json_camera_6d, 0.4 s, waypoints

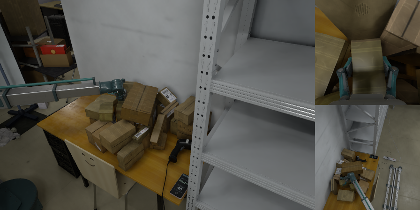R -232 -40 1601, 8 33 94, 99 4 -10, 69. Base. Camera 1053, -3 -82 -58
{"arm": {"position": [-0.232, -0.040, 1.601], "rotation": [0.065, -0.942, 0.329, 0.995, 0.035, -0.095], "gripper": 0.069}, "base": [0.000, 0.000, 0.000]}

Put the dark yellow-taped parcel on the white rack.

{"arm": {"position": [-0.255, -0.083, 1.589], "rotation": [-0.037, -0.943, 0.331, 0.999, -0.037, 0.006], "gripper": 0.060}, "base": [0.000, 0.000, 0.000]}
